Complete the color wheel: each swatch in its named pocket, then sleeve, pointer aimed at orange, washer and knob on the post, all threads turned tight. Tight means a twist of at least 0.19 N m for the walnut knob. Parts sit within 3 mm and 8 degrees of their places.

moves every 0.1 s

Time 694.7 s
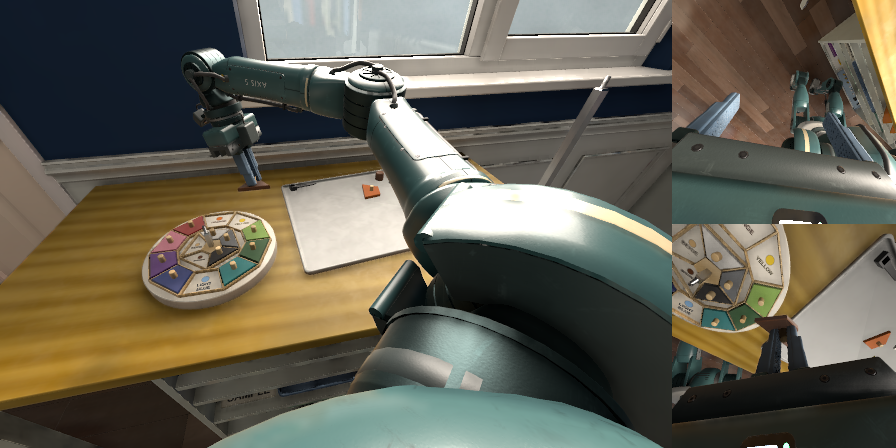C540 R453574373520598493535499594010e514527351 L403508205499600500561501579110e438479143 E448540

R455500454500528500500e469496490
R455500454500528500500
R455504455500528501500
R459517459500525501500
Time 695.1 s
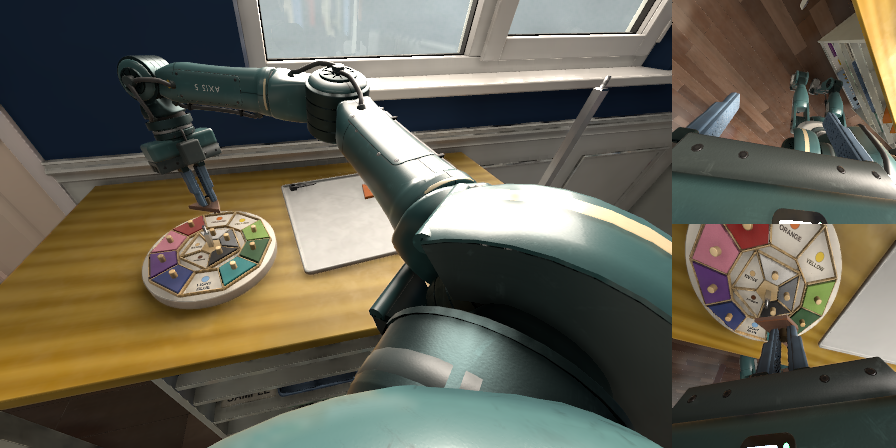C540 R434575354515598486568500573010e500526347 L403507205499600500561501579110e438479143 E448540

R466532465499522500500
R479543478499514500500
R490545491500507500500
R498536499
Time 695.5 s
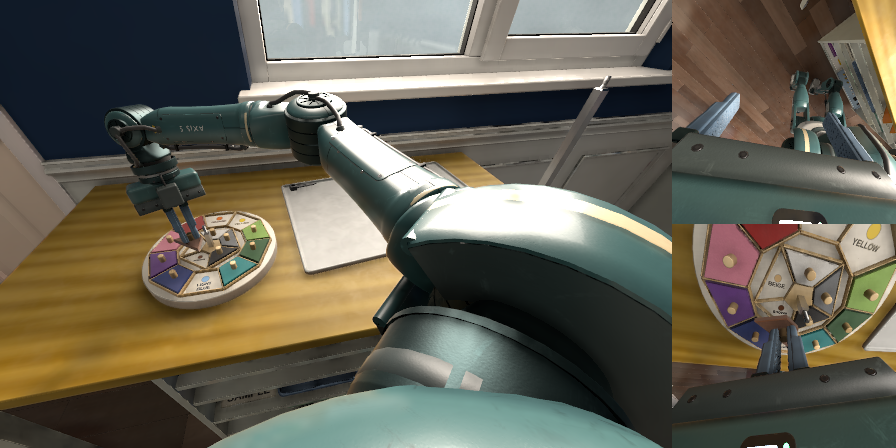C540 R427590346513598483579500561010e494533344 L403507205499600500561501579110e438479143 E448540

R500524500
R500511500500500501500
hold
hold
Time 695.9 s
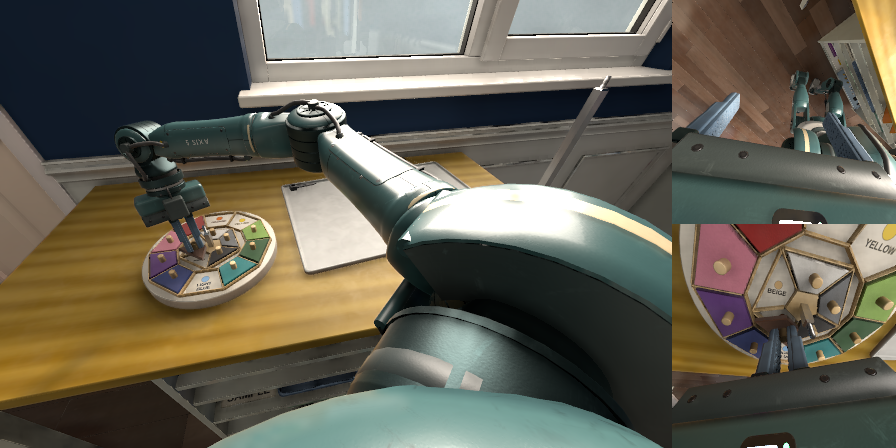C540 R427597346512598483580500560010e494536345 L403507205499600500561501579110e438479143 E448540

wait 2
R500504500
R501509500
R501513500500499500500
R500512500
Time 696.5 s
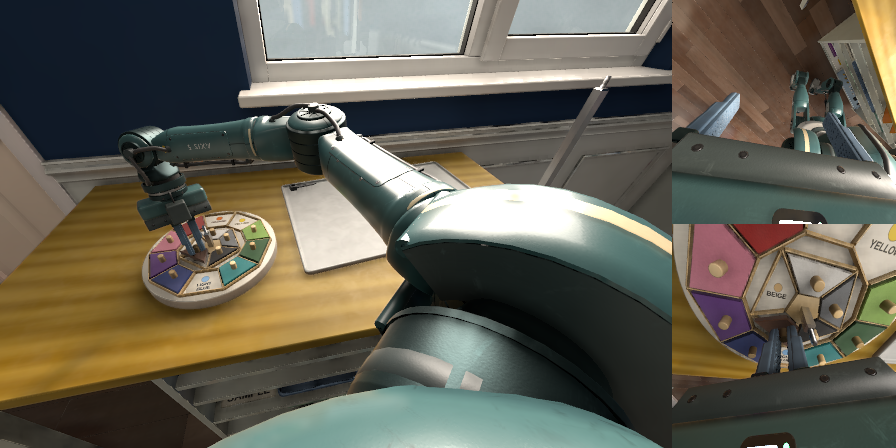C540 R427600346512598483579500561010e494538345 L403507205499600500561501579110e438479143 E448540

R500508500
hold
hold
hold
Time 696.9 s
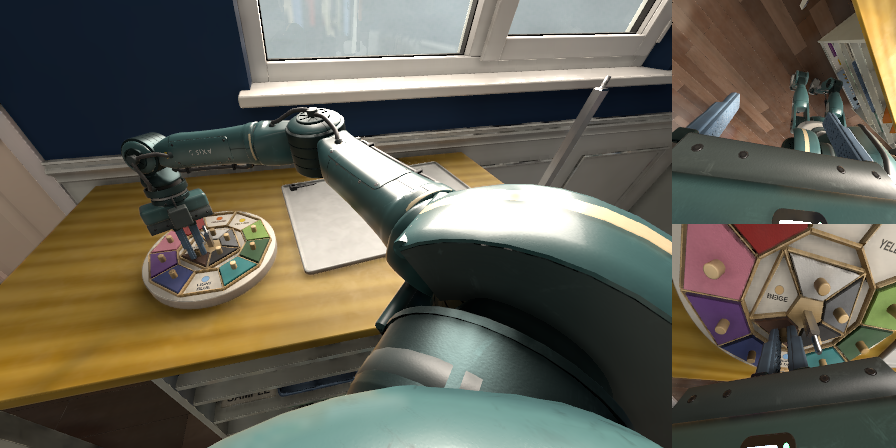C540 R427602346513598483579500561010e493539345 L403507205499600500561501579110e438479143 E448540

R500501501
R500502501
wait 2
R500501501500500500515
hold
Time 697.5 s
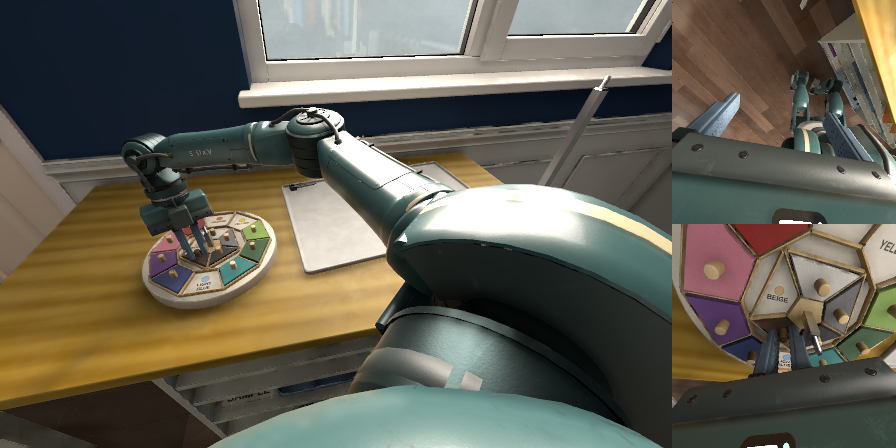C540 R427602346512598483579500561014e493539345 L403507205499600500561501579110e438479143 E448540

hold
R502501502
hold
hold
R502496502
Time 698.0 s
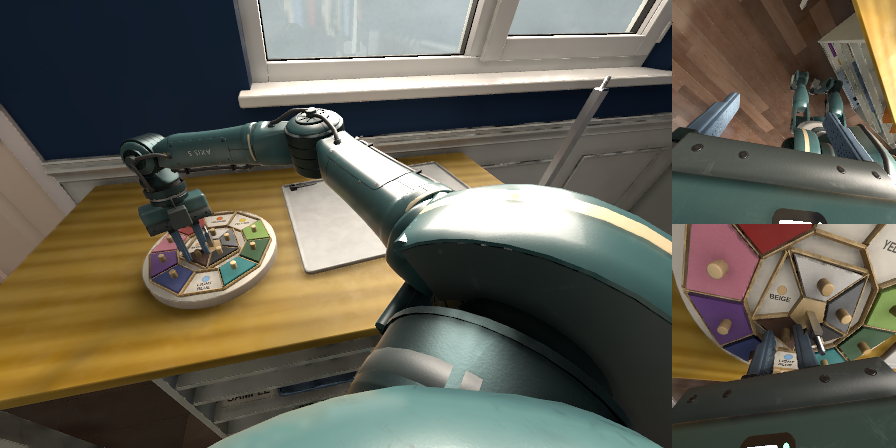C540 R426602346512598483579500561024e493539345 L403508205499600500561501579110e438479143 E448540

R502488502
R502473502501501500500
R503458503
R507450504
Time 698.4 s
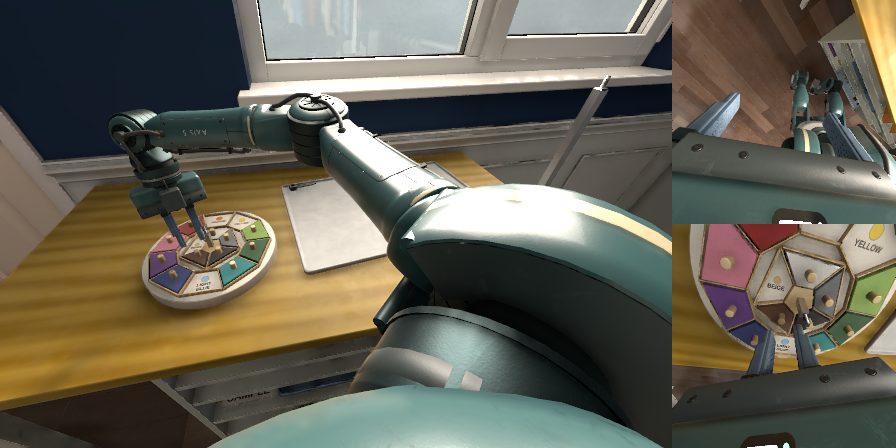C540 R427589346512598484579500561025e494534345 L403507205499600500561501579110e438479143 E448540

R516450511501500501500
R529459521502500501500
R542475530502500502500
R549490535502500502500e549493515
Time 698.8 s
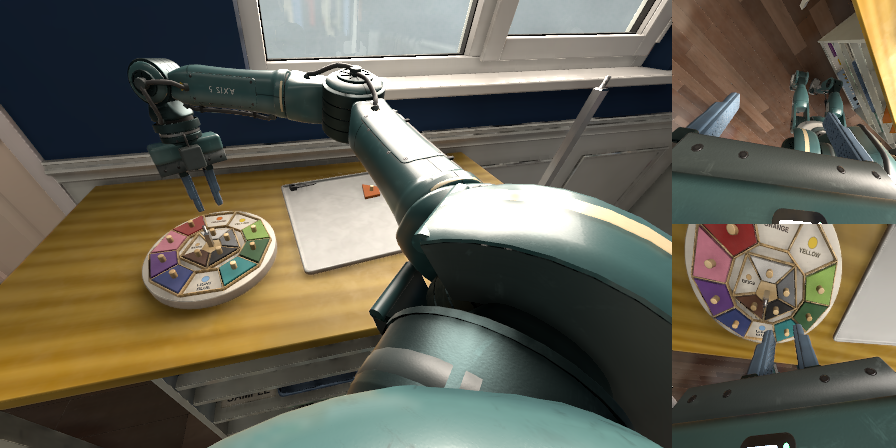C540 R441575356510599487580500561025e506527349 L403507205499600500561501579110e438479143 E448540

R551498537502500501500
R551500537502500501500
R550500536502500501500
R552500537502500502500
